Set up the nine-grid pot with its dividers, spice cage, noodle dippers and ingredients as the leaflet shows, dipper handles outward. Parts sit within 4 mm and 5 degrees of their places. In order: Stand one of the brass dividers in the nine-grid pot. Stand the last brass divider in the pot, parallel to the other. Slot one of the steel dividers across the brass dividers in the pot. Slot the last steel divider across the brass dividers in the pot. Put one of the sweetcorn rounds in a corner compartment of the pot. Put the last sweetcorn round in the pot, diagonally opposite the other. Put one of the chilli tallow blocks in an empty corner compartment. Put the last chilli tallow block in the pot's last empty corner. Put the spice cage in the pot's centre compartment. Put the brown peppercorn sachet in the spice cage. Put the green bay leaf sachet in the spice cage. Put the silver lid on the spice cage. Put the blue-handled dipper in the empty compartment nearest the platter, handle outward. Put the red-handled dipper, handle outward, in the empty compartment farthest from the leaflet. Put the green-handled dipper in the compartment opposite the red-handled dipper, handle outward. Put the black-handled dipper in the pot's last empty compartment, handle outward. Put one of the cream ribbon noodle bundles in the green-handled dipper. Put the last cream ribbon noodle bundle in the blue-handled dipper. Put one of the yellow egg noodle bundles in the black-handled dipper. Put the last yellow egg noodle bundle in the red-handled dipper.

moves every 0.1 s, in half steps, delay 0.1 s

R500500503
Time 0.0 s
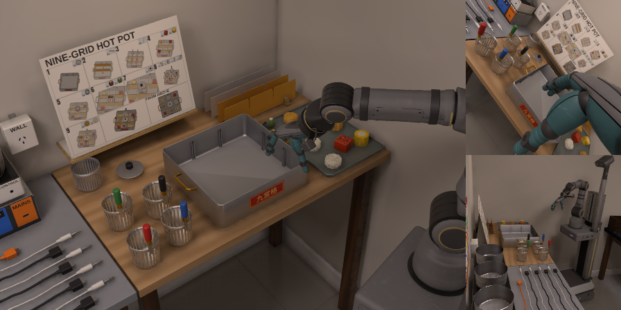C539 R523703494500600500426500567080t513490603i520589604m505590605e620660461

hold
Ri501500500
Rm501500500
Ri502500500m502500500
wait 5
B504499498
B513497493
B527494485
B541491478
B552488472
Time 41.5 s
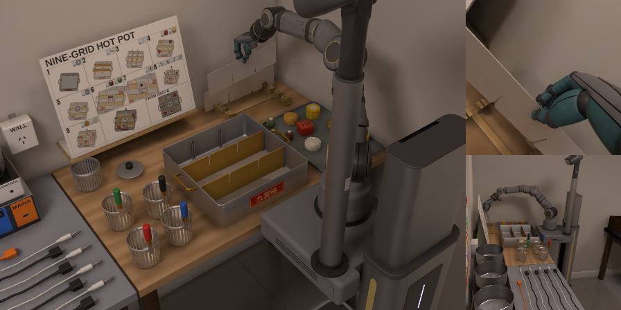C539 R499729650494600507426491566000t513535604i520545605m505544605e566679566

R476496369504442498500
R473496362504438498500
R472496357502438497500
R472496354501436498500
R472496354501438498500e545494476
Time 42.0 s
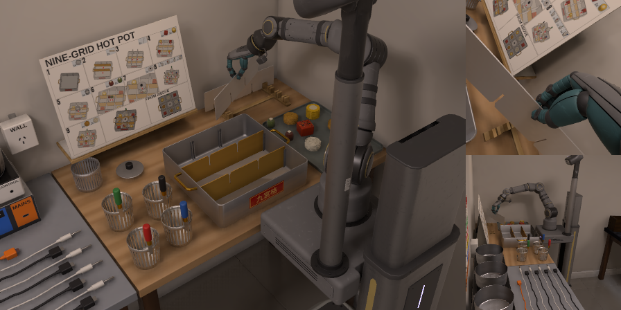C539 R494729623493599508405491531000t513535604i520545605m505544605e575673557

R472496354503436500500e543500482
R474496355503436500500
R474496355502436501500
R474496358502438501500
R473496362502438501500
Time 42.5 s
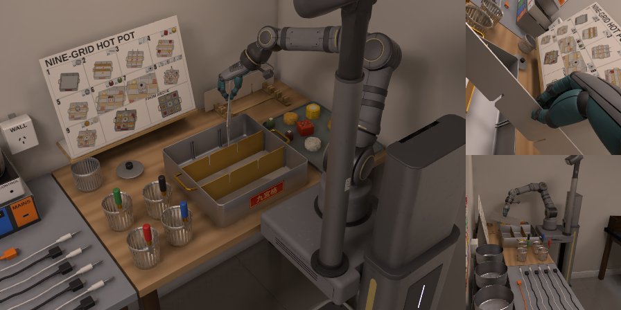C539 R488729594490599507401491488000t513535604i520545605m505544605e582673554

R474496371502440501500
R476496379502444501500
R479496392502450501500
R482496404502456501500
R486498422502466501500
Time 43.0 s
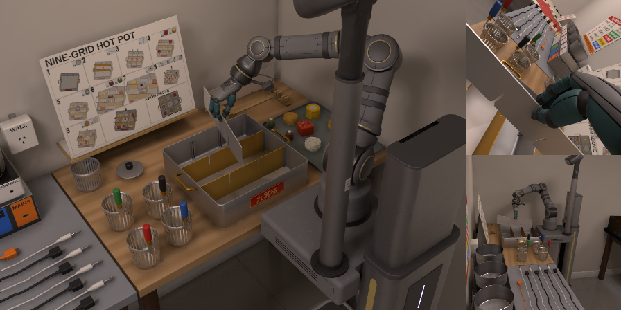C539 R483728570488599504412491453000t513535604i520545605m505544606e583675556

R488498439502474501500
R492500454500482500500
R494504468499488502500
R496512479
R497524488
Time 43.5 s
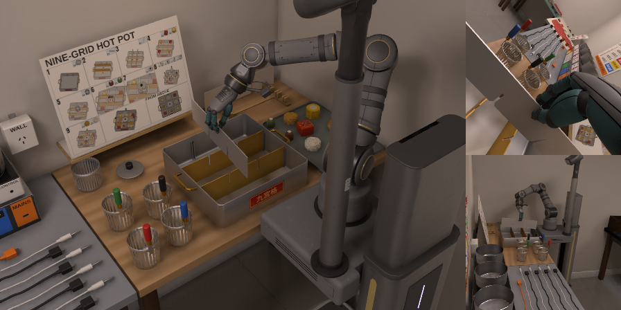C539 R481729561486599503419491442000t513535604i520545605m505544606e582675558

R499534494
R500542500
R502538501
Rt501512496m499493496
hold
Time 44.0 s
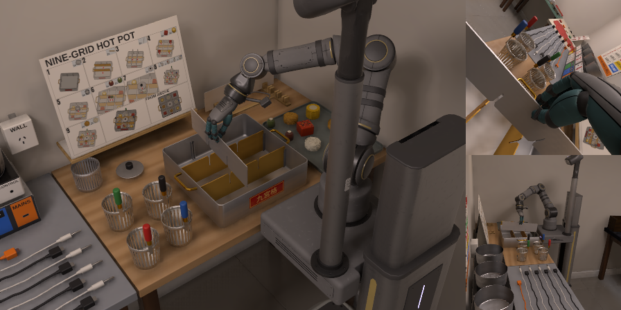C539 R481737560486599503420490441000t513535604i520545605m505544605e582677560

hold
hold
hold
hold
R500498503
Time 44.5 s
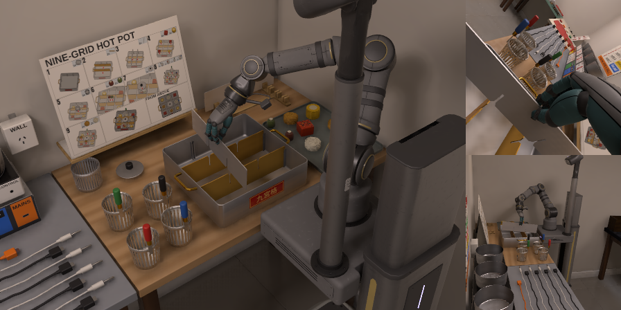C539 R481737560486599503420490441000t513535604i520545605m505544605e582677560

hold
hold
hold
R502498501
R506496502
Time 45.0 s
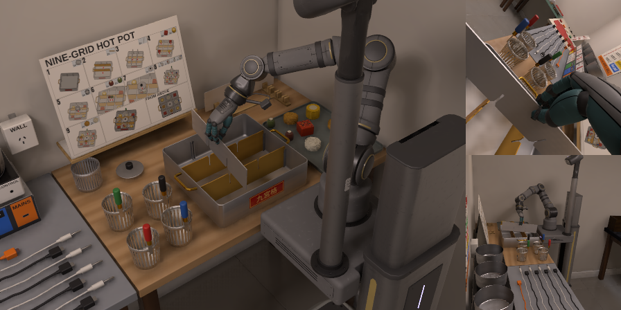C539 R481737560486599503420490441000t513535604i520545605m505544605e582677560

R510496503502500501500
R514494505
R515494506
R515494506503500500500
R512498504
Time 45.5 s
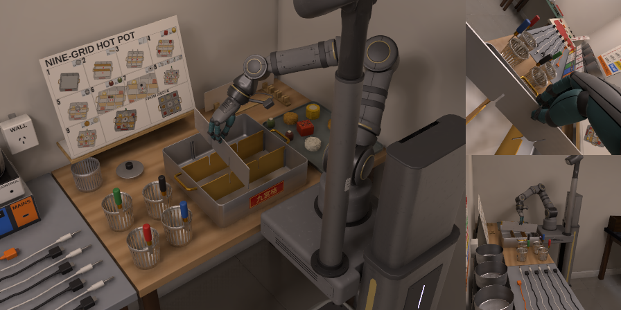C539 R484737561486599504420491441000t513535604i520545605m505544605e584677559

R508504503
R504510501
R502512501
R501514498
R500512500
